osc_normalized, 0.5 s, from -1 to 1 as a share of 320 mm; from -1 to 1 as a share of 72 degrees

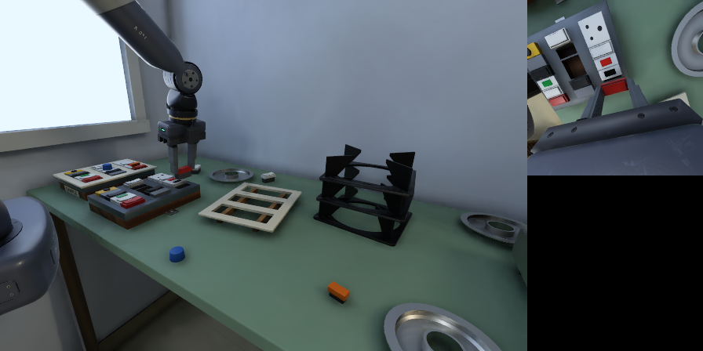R 459 93 895, -3 15 -99, 97 22 1, 44. Base. Camera 198 -523 1085, 63 71 -32, 75 -66 1

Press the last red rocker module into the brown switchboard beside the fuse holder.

[-0.010, -0.010, -0.016, 0.004, -0.001, 0.021, 0.41, 0.000, 0.000, 0.000]
